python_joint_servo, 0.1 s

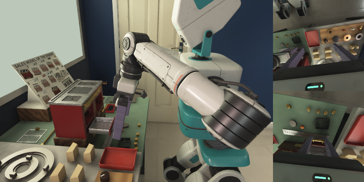R joints 111 -5 -108 88 -83 71 91, 444 94 102, 27 0 -96, -1 100 0, 51. L joints 149 71 -116 121 -68 99 -132, 365 320 269, 20 -1 -98, 0 100 0, 128. Torso joints 268. Base. Camera 252 819 592, 12 -92 -38, -99 -12 -1
right.servo_j([1.943, -0.095, -1.889, 1.538, -1.454, 1.246, 1.587])
right.gripper.move(0.051)
left.servo_j([2.599, 1.241, -2.030, 2.112, -1.179, 1.726, -2.301])
left.gripper.move(0.128)
torso.move(0.268)
base.move(0.000, 0.000, 0.000)

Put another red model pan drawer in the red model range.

right.servo_j([1.942, -0.096, -1.889, 1.527, -1.455, 1.248, 1.578])
right.gripper.move(0.041)
